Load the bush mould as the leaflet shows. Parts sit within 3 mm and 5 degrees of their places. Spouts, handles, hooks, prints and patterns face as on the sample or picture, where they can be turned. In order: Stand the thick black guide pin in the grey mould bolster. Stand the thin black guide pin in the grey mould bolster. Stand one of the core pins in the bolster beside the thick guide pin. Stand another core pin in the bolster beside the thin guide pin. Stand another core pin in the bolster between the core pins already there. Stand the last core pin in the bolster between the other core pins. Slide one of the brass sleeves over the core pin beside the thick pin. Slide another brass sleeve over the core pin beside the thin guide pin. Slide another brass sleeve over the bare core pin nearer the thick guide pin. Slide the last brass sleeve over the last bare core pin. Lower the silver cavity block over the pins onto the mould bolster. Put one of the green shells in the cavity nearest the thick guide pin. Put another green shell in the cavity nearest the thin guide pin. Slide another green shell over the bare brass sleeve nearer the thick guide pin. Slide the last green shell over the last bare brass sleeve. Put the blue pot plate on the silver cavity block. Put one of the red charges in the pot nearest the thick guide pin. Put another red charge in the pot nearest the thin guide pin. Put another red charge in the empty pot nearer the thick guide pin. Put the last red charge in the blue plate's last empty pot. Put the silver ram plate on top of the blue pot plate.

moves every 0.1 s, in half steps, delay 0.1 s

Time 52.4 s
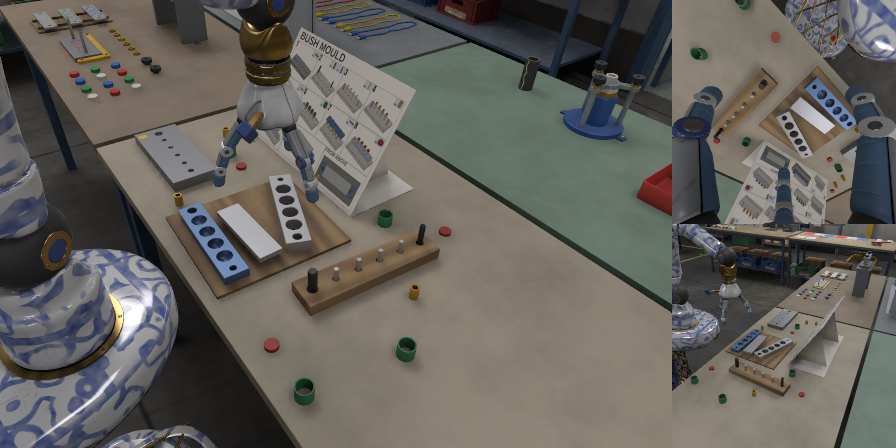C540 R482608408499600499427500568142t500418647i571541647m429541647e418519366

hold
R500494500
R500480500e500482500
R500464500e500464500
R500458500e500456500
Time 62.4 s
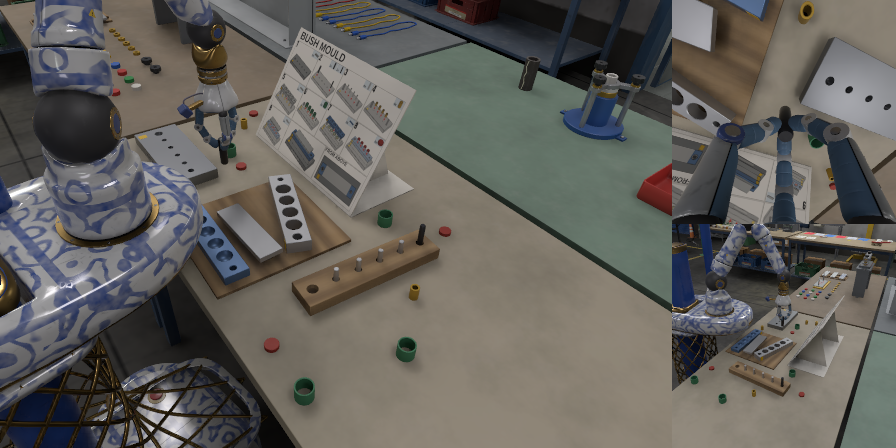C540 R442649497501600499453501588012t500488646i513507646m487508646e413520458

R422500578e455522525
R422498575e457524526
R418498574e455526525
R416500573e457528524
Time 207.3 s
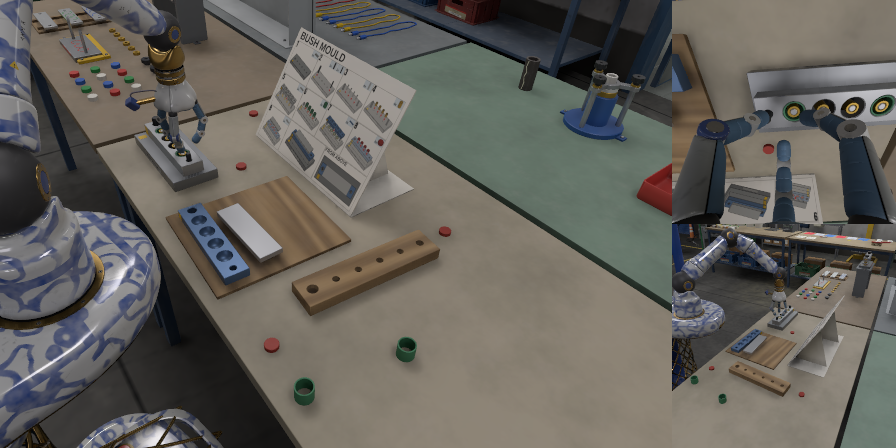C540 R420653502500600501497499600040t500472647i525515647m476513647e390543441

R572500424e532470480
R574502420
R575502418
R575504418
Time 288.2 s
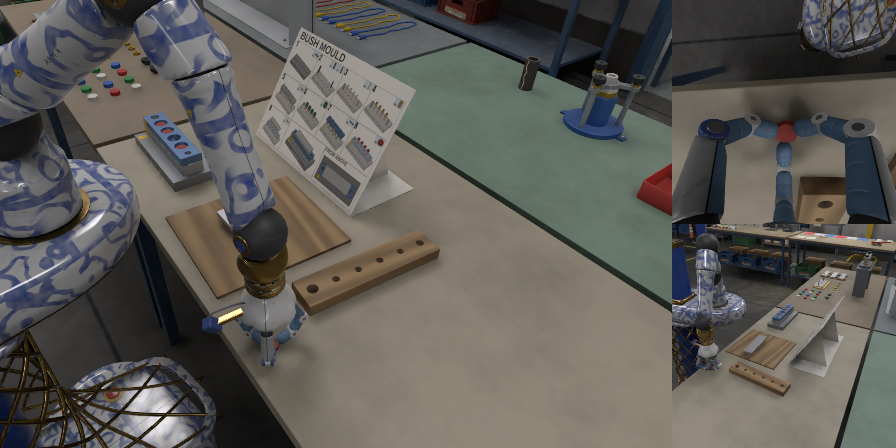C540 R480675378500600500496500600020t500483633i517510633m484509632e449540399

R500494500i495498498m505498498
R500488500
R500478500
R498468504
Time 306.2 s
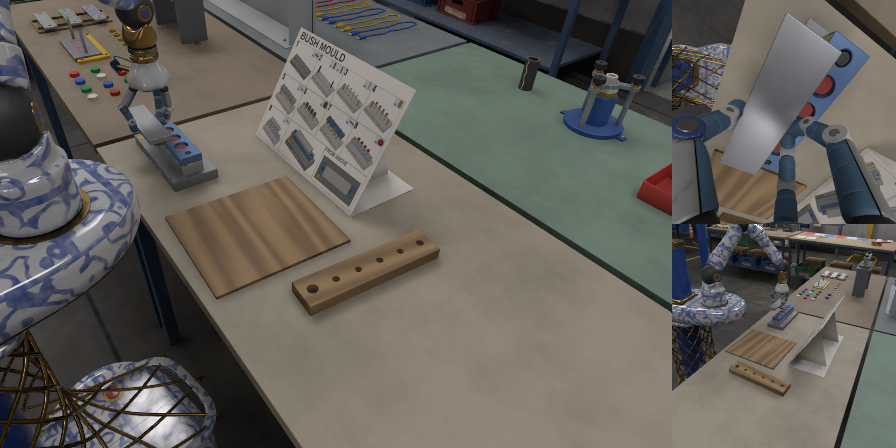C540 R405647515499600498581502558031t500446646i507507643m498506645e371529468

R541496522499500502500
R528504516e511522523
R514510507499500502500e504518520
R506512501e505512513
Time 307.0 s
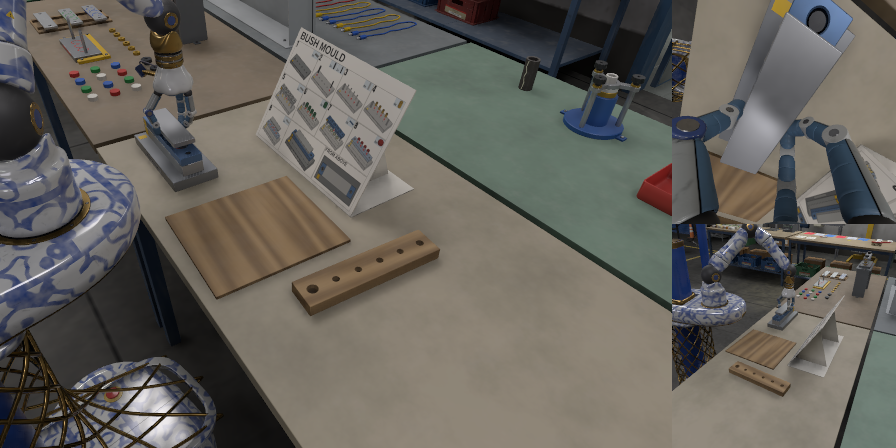C540 R414653520499600497581503558031t500445646i507507643m498506645e375536475

Rt500542487i470481469m535478459e504502502
hold
hold
R501494498t500535492i474483476m530480468
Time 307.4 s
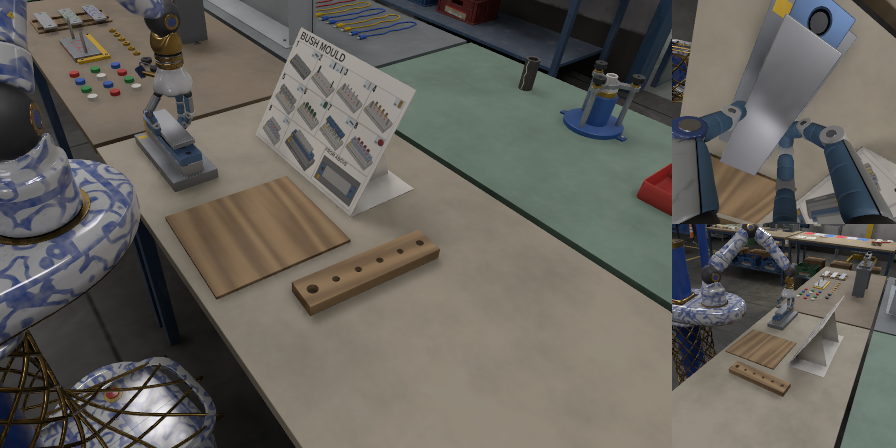C540 R414653520498600497581504558025t500449646i504505641m499504645e376536476

R501498498501500498500t500514499i489492493m514491490
Rt500499500i500499500m501499499
R501498498t500499500i500499500m500499499
R500498500t500499500i501499499m501499498
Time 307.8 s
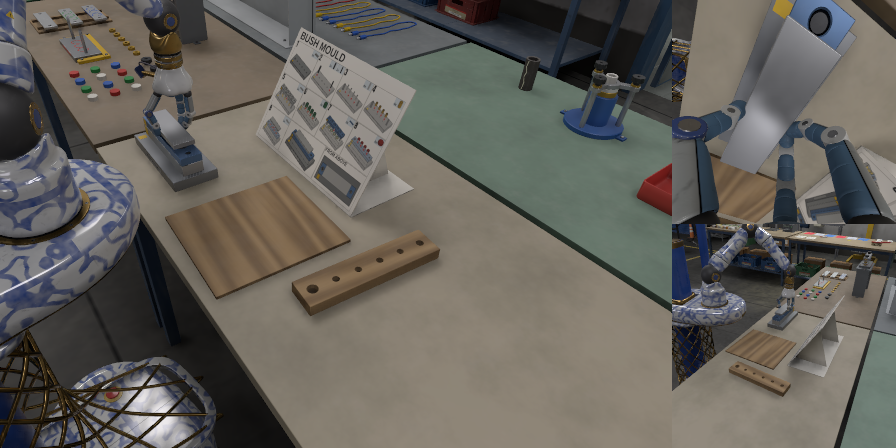C540 R414653520499600497581503558031t500446646i505508643m496506647e375536476

R498494499t500500499i501499499m501499498
R499486497t500498500i505501500m497500498
R501474498t500492500i518507502m485505498
R500458500t500486501i532515503m471512498
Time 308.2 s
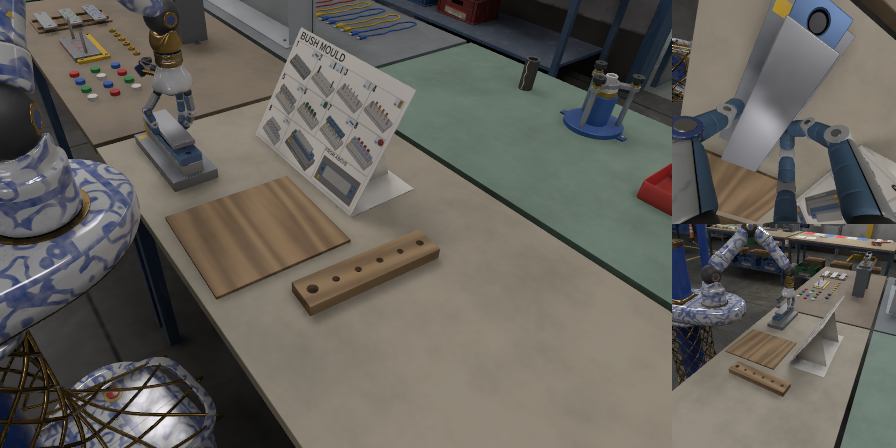C540 R414652520499600497581503558036t500443646i508509643m494508647e375535475

R504444502t500484500i535518503m463517498
R510432507502500501500t500485500i527515501m468517500
R516430512503500499500t500493500i515508500m480512501
R523436513503500499500t500500501m491506501
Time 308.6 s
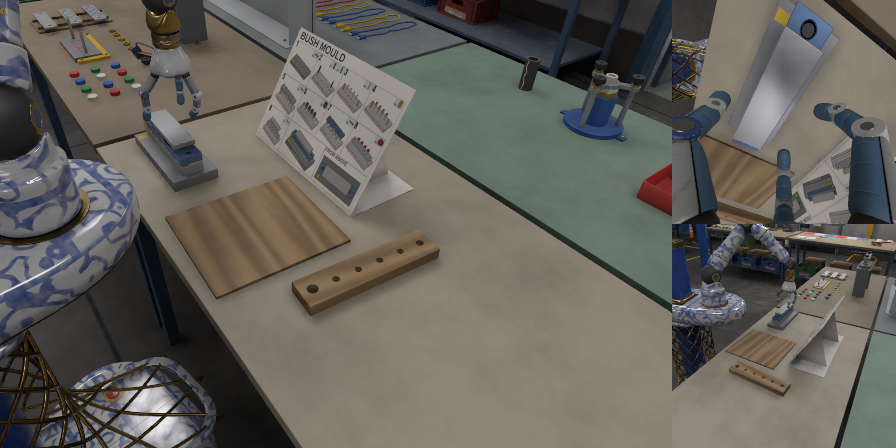C540 R415640521498600498581502558099t500425646i543526647m459523645e375530469

R522446515503500499500t500504500i503501500m497502501
R519462511t500505500
R512476508t500505500
R505488504t500505500
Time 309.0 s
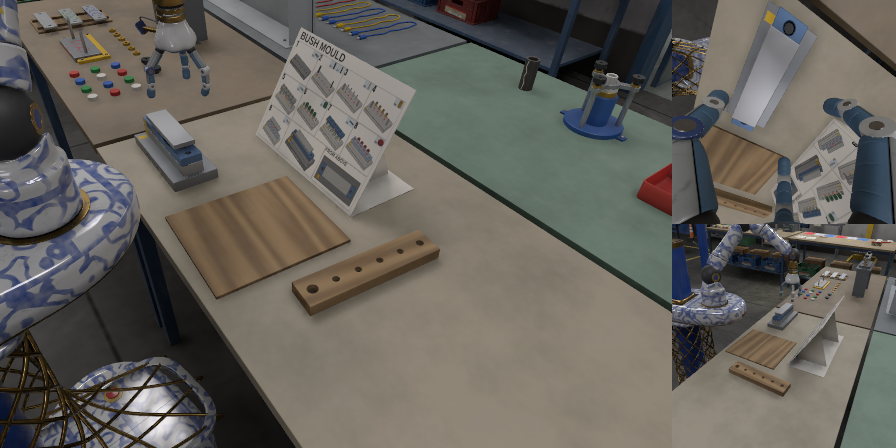C540 R419628524499600500581501558110t500426647i550529646m450529647e377526466

Rt500505500
Rt500504500
Rt500504500
Rt500504500
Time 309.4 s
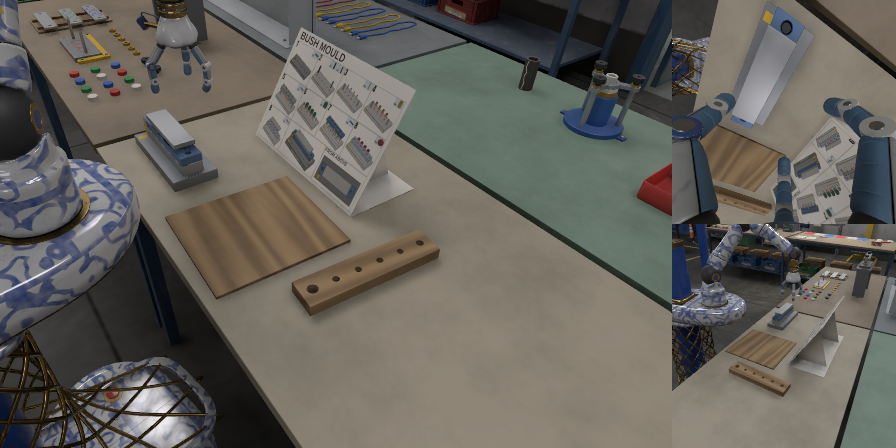C540 R420626524499600500581501558106t500433647i550529647m450529647e377526466

Rt500505500
Rt500505500
Rt500504500
Rt500504500
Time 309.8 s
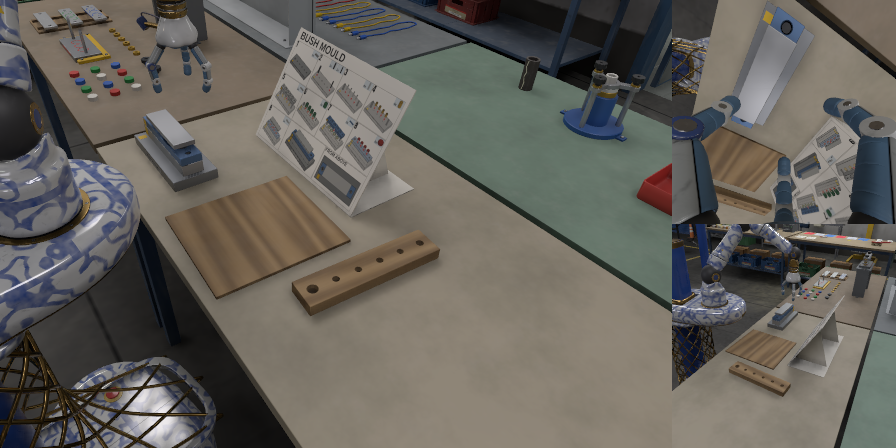C540 R420627524499600500581501558102t500438647i550529647m450529647e377526466

hold
hold
hold
hold
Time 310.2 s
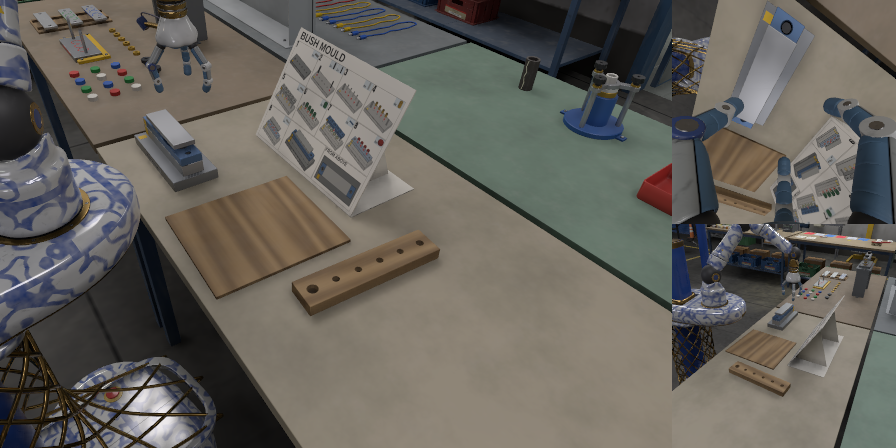C540 R420627524499600500581501558100t500442647i550529647m450529647e377526466

hold
hold
hold
hold
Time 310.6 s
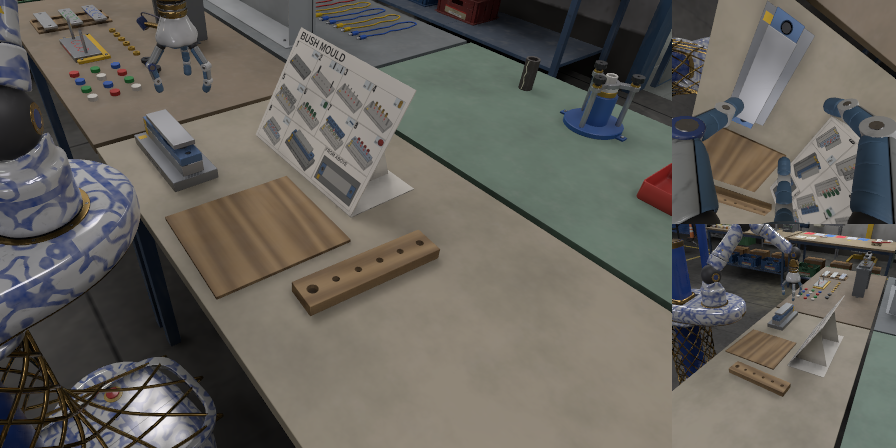C540 R420627524499600500581501558100t500442647i550529647m450529647e377526466

done
